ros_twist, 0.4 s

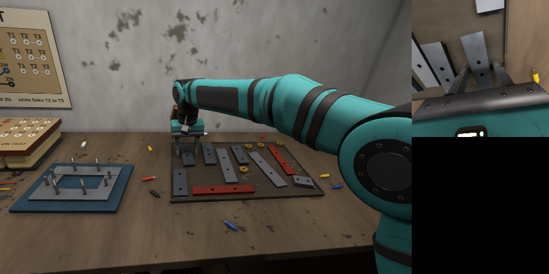R 710 520 31, 0 -1 -100, -32 95 -1, 56. Camera 53 405 465, 87 6 -48, 11 -99 7

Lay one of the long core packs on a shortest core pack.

twist: {linear: {x: 0.002, y: -0.001, z: -0.002}, angular: {x: 0.02, y: 0.00, z: 0.00}}
gripper: {position: 0.016}
